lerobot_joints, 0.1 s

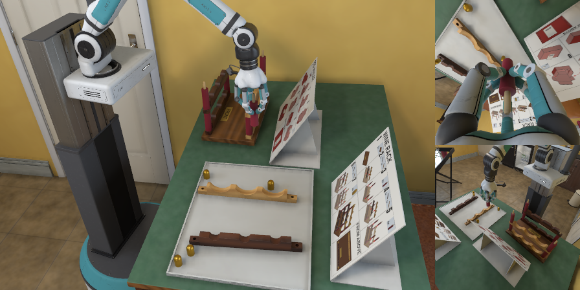R joints -5 32 97 -7 45 -1, 648 29 289, 12 -8 -99, 98 19 10, 21, tips 0 -18 146, 17 -6 146, 11 15 146, -11 15 146, -18 -6 146. Torso joints 862. Base. Camera 1048 -1117 1043, -35 72 -60, 92 38 -7
{"j1.pos": -4.9, "j2.pos": 31.6, "j3.pos": 96.9, "j4.pos": -7.1, "j5.pos": 45.4, "j6.pos": -1.0, "grip.pos": 13, "thumb_x.pos": 0.0, "thumb_y.pos": -18.1, "thumb_z.pos": 145.7, "index_x.pos": 17.3, "index_y.pos": -5.6, "index_z.pos": 145.8, "middle_x.pos": 11.2, "middle_y.pos": 14.9, "middle_z.pos": 146.2, "ring_x.pos": -11.1, "ring_y.pos": 15.5, "ring_z.pos": 146.0, "little_x.pos": -17.7, "little_y.pos": -5.6, "little_z.pos": 145.8, "t1.pos": 862.4, "forward.pos": 0.0, "left.pos": 0.0, "turn_left.pos": 0.0}

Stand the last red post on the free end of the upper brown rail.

{"j1.pos": -9.1, "j2.pos": 26.7, "j3.pos": 100.0, "j4.pos": -7.1, "j5.pos": 48.0, "j6.pos": 3.0, "grip.pos": 4, "thumb_x.pos": 0.0, "thumb_y.pos": 5.5, "thumb_z.pos": 130.0, "index_x.pos": -14.5, "index_y.pos": 4.2, "index_z.pos": 121.1, "middle_x.pos": -9.7, "middle_y.pos": -13.0, "middle_z.pos": 120.3, "ring_x.pos": 8.8, "ring_y.pos": -12.5, "ring_z.pos": 121.2, "little_x.pos": 14.0, "little_y.pos": 4.2, "little_z.pos": 121.1, "t1.pos": 862.4, "forward.pos": 0.0, "left.pos": 0.0, "turn_left.pos": 0.0}
